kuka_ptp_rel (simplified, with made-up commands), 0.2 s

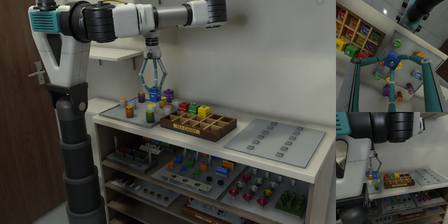R joints 93 42 -103 131 84 -80 2, 434 -90 162, 0 0 -100, 5 100 0, 43, tips 0 -26 198, 25 14 199, -25 14 199. Torso joints 500. Base. Camera -755 -974 604, 77 53 -36, 55 -83 -4

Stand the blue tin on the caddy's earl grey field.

PTP_REL {A1 0.65, A2 6.08, A3 -0.06, A4 -0.40, A5 0.71, A6 -0.14, A7 -6.39}
GRIP(28.3)
